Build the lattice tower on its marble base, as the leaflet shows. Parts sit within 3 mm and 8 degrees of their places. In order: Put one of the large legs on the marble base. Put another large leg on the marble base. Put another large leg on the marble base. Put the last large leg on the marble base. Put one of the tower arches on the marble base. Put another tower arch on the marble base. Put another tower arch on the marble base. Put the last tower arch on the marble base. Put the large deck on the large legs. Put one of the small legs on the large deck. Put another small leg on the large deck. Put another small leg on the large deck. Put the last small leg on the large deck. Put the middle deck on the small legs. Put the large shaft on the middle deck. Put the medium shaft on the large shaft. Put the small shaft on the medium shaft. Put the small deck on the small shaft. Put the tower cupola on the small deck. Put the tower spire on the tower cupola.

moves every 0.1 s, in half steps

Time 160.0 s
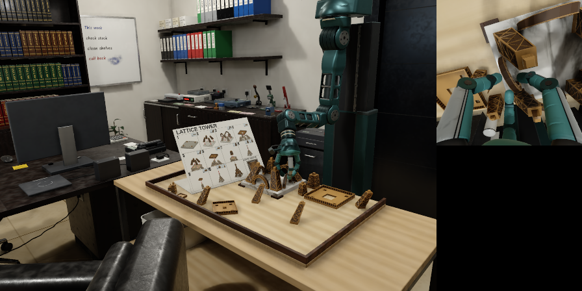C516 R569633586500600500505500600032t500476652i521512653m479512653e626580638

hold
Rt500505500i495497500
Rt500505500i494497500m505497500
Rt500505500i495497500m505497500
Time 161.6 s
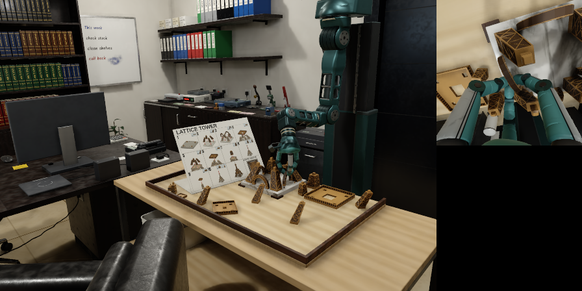C516 R569630586500600500505500600007t500490651i515509653m492505652e626580638

R500476500
R500478500
R500484500
R500490500
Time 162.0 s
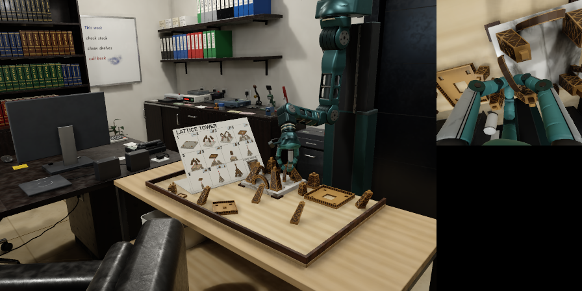C516 R569626587500600500505500600007t500490651i515509653m492505652e625580638

hold
hold
Rt500504498i487492493m508497495
Rm508497495
R502496497499498502500m508497495
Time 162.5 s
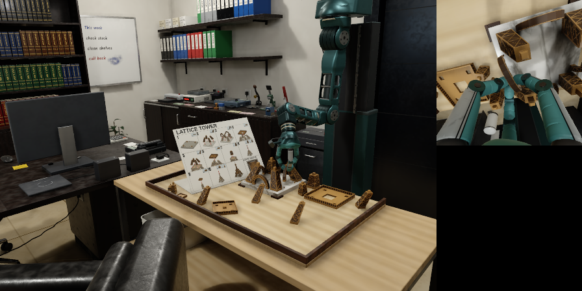C516 R569626586500600500505500600007t500490651i515509653m492505651e625580638

R502492492496494502500m508497496
R509492482494488506500m508498496
R515494467489482510500
R521496459487484511500
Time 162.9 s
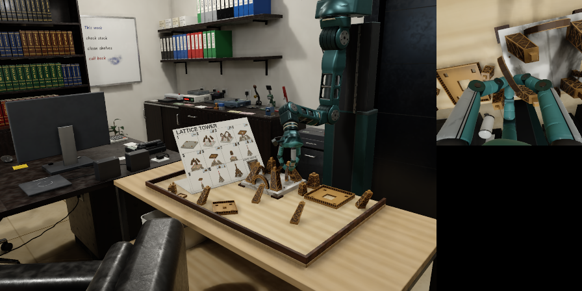C516 R570624582496600495496505600007t500490651i515509653m492505651e626580638

R519498465
R514498478500508500500
R502500492510524495500
R496500502512536491500
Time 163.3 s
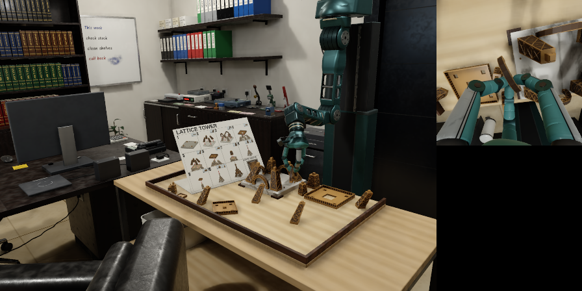C516 R573624577495600495501505600007t500490651i515509653m492505651e627580638

R496504507509540494500
R493508515507536497500
R491512530511530502500
R490516531512522503500
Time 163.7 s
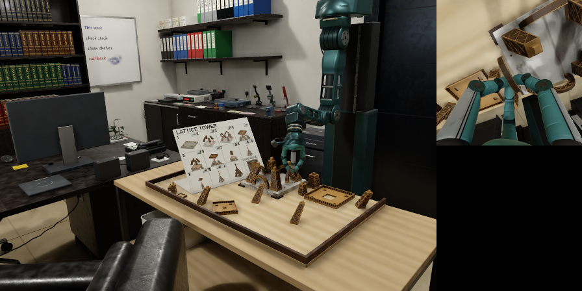C516 R572626581497600503528498596007t500490651i515509653m492505651e627580638

R493516519508512502500
R496514510
R498508503502500501500
R500502500
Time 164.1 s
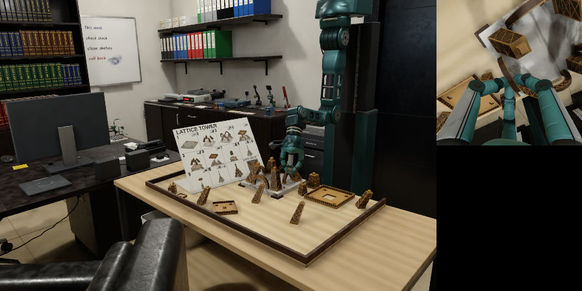C516 R571629584496600507533494594007t500490651i515509653m492505651e628580639

hold
hold
hold
R502504501502500501500
R503508499502498504500
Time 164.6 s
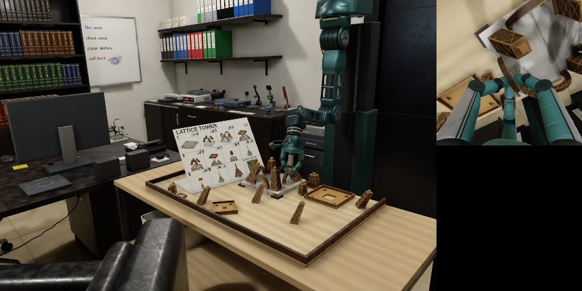C516 R571629584496600508533494594007t500490651i515509653m492505651e628580639

R503512499502498504500
R502514501503500502500
R500512500502500501500
R498510499
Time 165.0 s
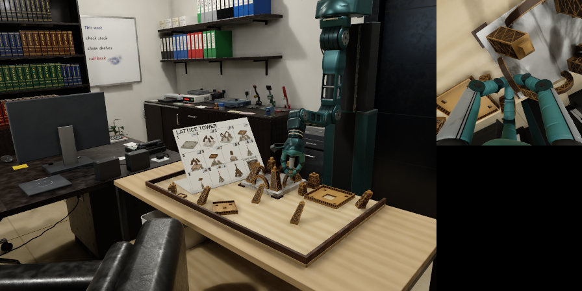C516 R571632584494599509532493594007t500490651i515509653m492505651e629580639

R500512500
R502512501
R500508500
hold
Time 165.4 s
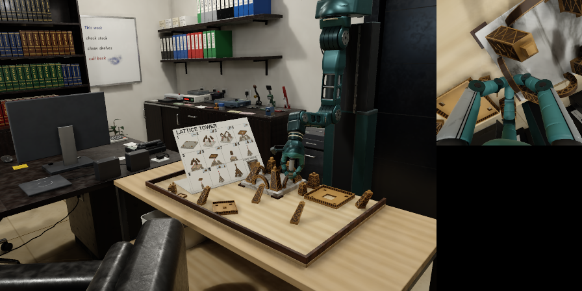C516 R571634584494599509532493595007t500490651i515509653m492505651e629580639

R500500500
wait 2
Rt500503498i489494494m506497496
Rt500496500i496498497m498501499
Rt500488501i504502499m490506501
Rt500486502i506504500m487507502
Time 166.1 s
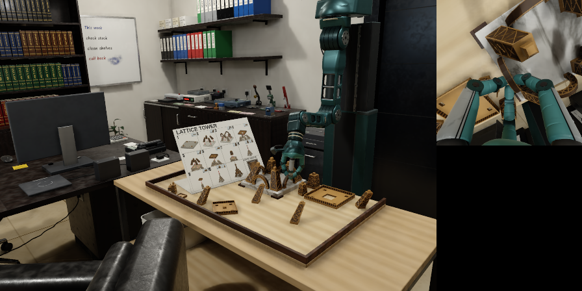C516 R571634584494599509532493595012t500486651i516509653m490506651e629580639

Rt500487502i507504500m487508502
Rt500494500i505503500m493504501
Rt500499500i502501500
hold
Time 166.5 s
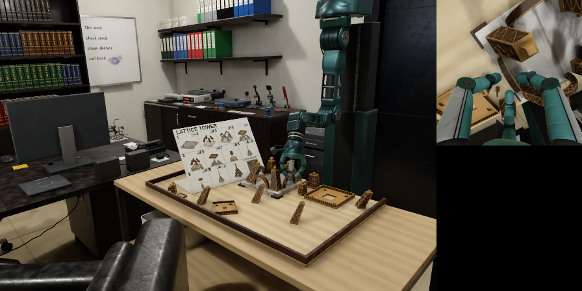C516 R571634584494599509532493595034t500475652i522513652m478513653e629580639

R500496500m501500500
R500486500
R500472500
R498454499
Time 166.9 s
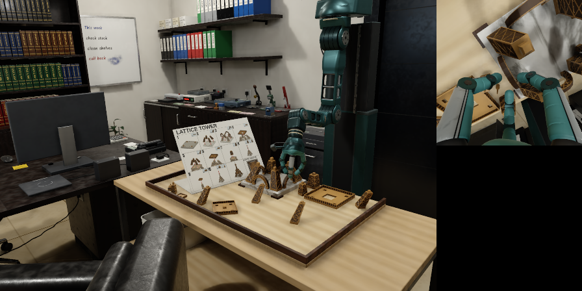C516 R571630584494599509532493595033t500476653i522513653m479512653e629580639

R505448496500496500500
R512452491501488498500
R522464483502478497500
R533478476500466496500
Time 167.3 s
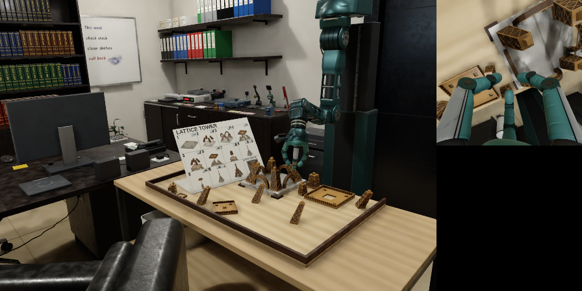C516 R574620581494599509520492598033t500476653i522513653m479512653e627580638

R546494467500454496500
R558508458500444493500
R567520452499436490500
R572530448496432491500
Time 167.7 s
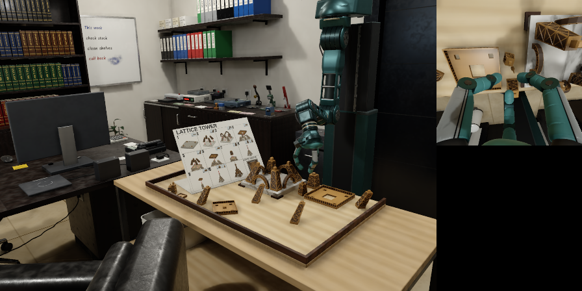C516 R588623572496600506476493597033t500476653i522513653m479512653e626580636

R571540450494432491500
R564548453494438491500
R551552463494452491500
R533552476494468494500
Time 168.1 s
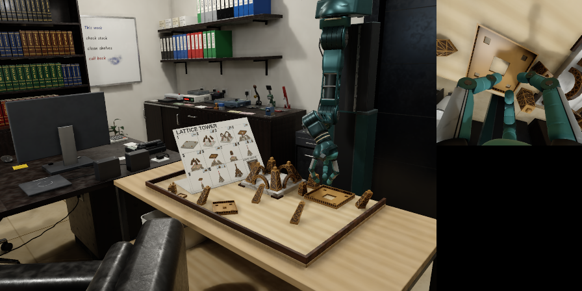C516 R600633563499600501439499579033t500476653i522513653m479512653e625579632

R520544486498482496500
R509530496
R503518499498498499500
hold
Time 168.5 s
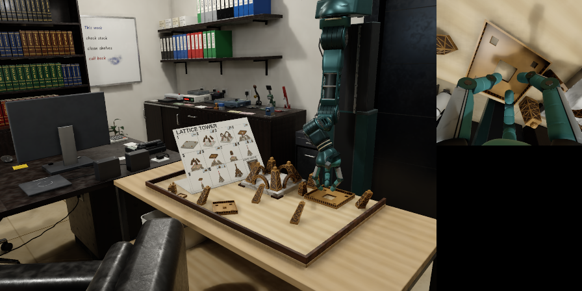C516 R602639562500600500434500576033t500476653i522513653m479512653e625579631

hold
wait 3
Rt500495501i503502501m496502501
Rt500474504i522512504m478513504
Rt500449501i548528499m451528499
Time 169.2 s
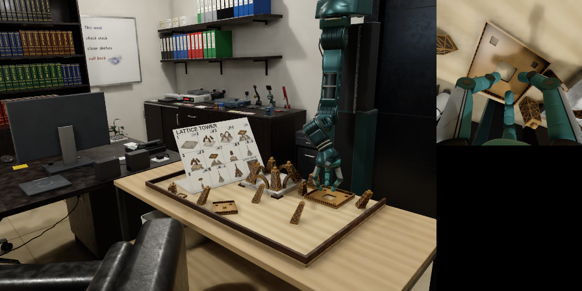C516 R602639562500600500435500576045t500469654i526515654m474515654e625579631

Rt500429486i561535489m444533492
Rt500444482i553531481m446531481
Rt500465482i533519482m467519482
Rt500486490
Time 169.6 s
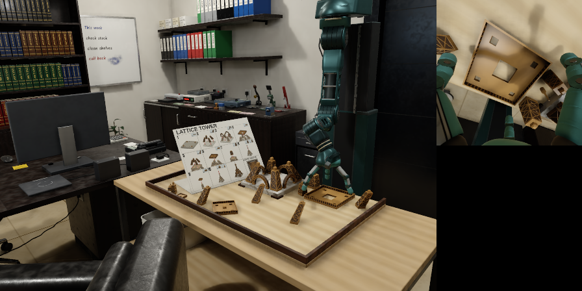C516 R602639562500600500435500576148t500399641i589551642m412551643e625579631

hold
Rt500494495
Rt500499498
Rt500506505i498499501m502499501
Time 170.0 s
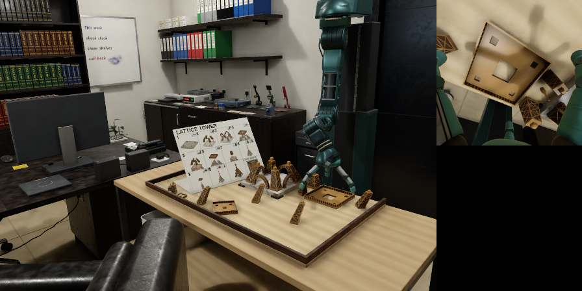C516 R602639562500600500435500576148t500391636i594554637m407554638e625579631

Rt500508506i492496505m505497503
Rt500506505i495497503
Rt500505504i495497503m505497503
Rt500504503i496498502m504498503
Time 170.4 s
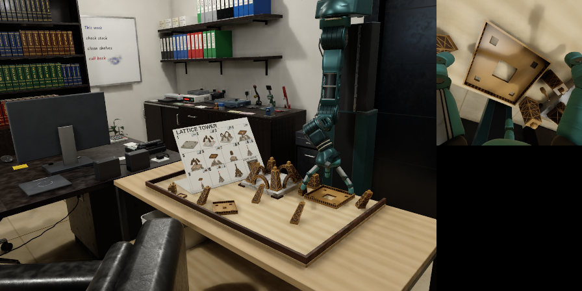C516 R602639562500600500435500576148t500399642i588551641m412551641e625579631

Ri496498503m504498503
Rt500501500i496498503m503498502
Rt500500501i500500501m501500501
Rt500501500i499499500m502499501
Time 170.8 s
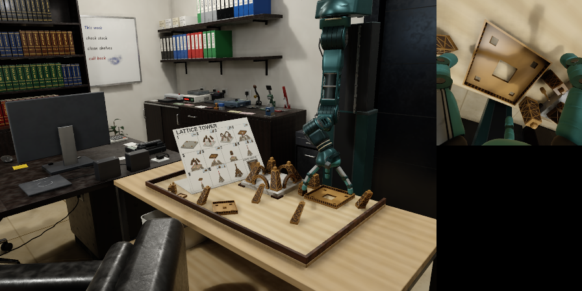C516 R602639562500600500435500576148t500401644i585549644m415549644e625579631

R500504500t500504503i495497503m506497504
R498510499t500501500i499500500m500500501
R498518499m499501500
R500526500499500502500t500498499
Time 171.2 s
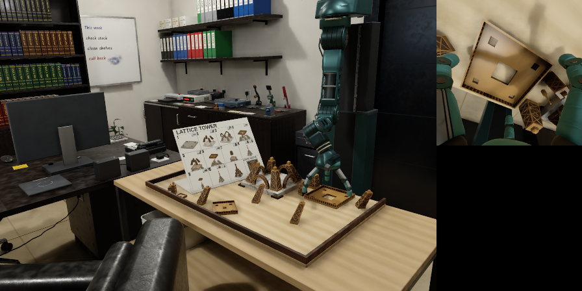C516 R602642561500600500435500576148t500403644i583548644m416548645e625579631

R500530500
R500530500
R500524500
R500516500
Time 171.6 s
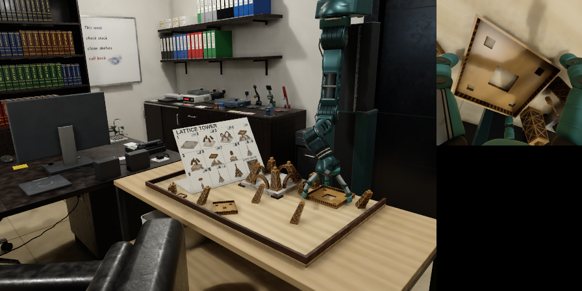C516 R602648562500600500435500576148t500402644i584548644m416549645e625579631

hold
hold
hold
Rt500506504i498499502m506497504
hold
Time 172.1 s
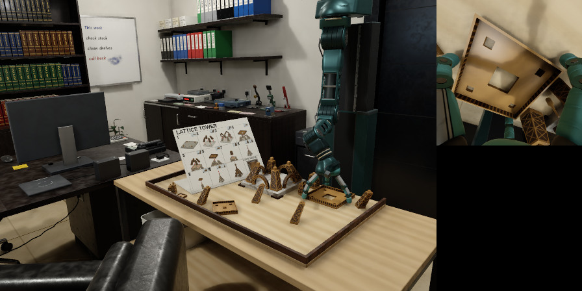C516 R602648561500600500435500576148t500405646i583548645m418548646e624579630

Rt500506504i498499503
Rt500504503i497498503m500500499
Rt500498499i496498503m499501499
Ri494497504
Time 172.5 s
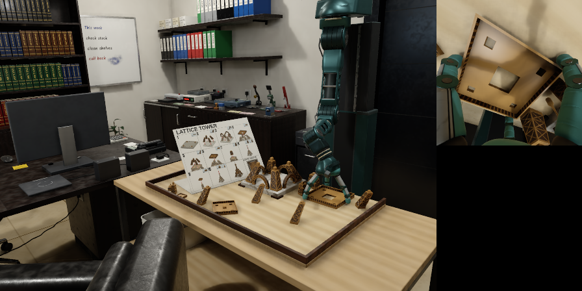C516 R602648561500600500435500576148t500407648i581547647m419547647e624579630

Rt500500499i498499501
Rt500508503i491495504m508495504
Rt500515505i483490506m517490507
Rt500518506i476486507m524486508
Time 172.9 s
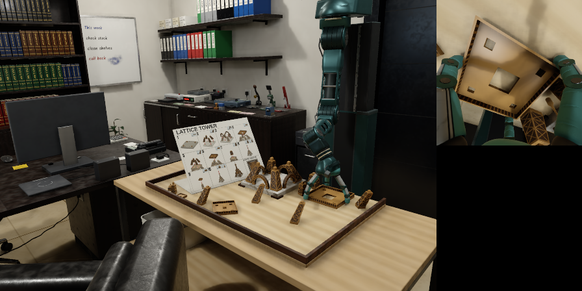C516 R602648561500600500435500576148t500412649i577545649m420546647e624579630

R500500500
R499496502i477487507m523487508
R499488502t500512504i477487507
R500480500
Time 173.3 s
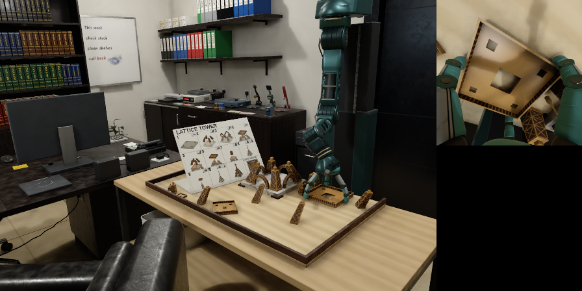C516 R602646562500600500435500576148t500415651i577544649m421546648e625579631

R501476498t500511503i476487507m523487508
R500474500
R500478500i476488507m524488508
R500482500t500510503i476488507m524488508
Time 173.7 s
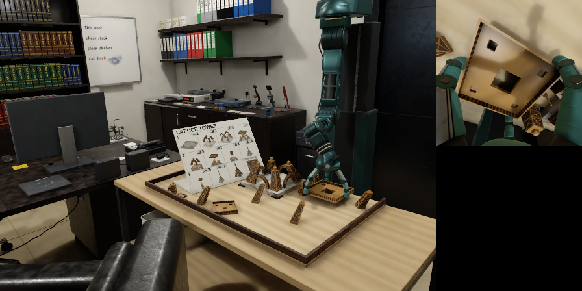C516 R602642561500600500435500576148t500415651i577544649m421546648e625579631

R500488500i475488507m524488508
Ri475488507m525488508
R500498500i475488507m525488508
Ri475489507m525489508
Ri475489507m525489508
R500494500t500509503i474489507m525489508
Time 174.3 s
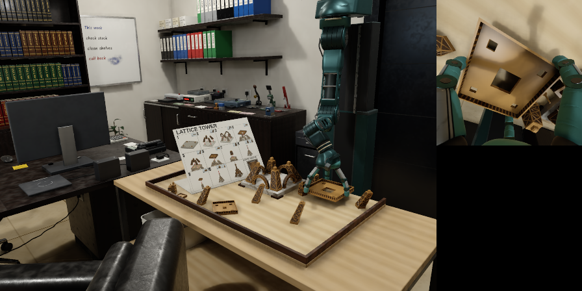C516 R602641561500600500435500576148t500415651i577544649m421546648e625579631

R500486500i474489507m525489508
R502472497498502499500i474490507m525490508
R506454494498504496500i474490507m525490508
R505442496496508495500i473490507m526490508
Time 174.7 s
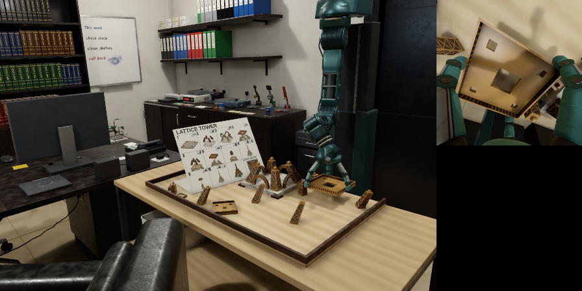C516 R603633561501600498436502577148t500415651i577544649m421546648e625579631

R500440500496516495500i473490507m526490508
R488444509499524494500i473490507m526490508
R472452523503534495500i473491507m526491508
R455458538507546497500i473491507m526491508
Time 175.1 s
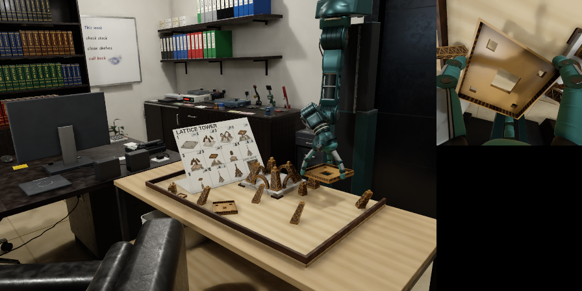C516 R599622564504600498454504589148t500415651i577544649m421546648e625579633

R440460552509558501500t500509502i473491507m526491508
R428460564511564502500t500508502i472491507m527491508
R422462570510568504500i472491507m527491508
R418466572507572504500i472491507m527491508
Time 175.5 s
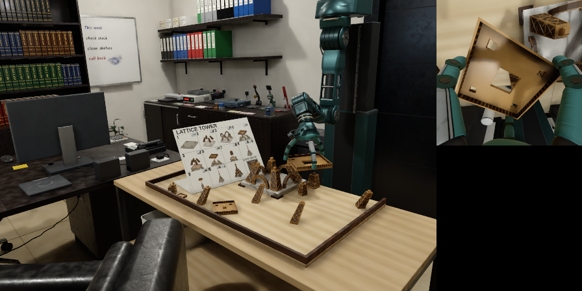C516 R583614578503600502502498600148t500414650i576544649m421546648e626580636

R417472574505572503500i473492507m526491508
R417478574502572504500i473492507m526492508
R421484571502572504500i472492507m527491508
R429492569500566504500t500507502i472492507m527491508
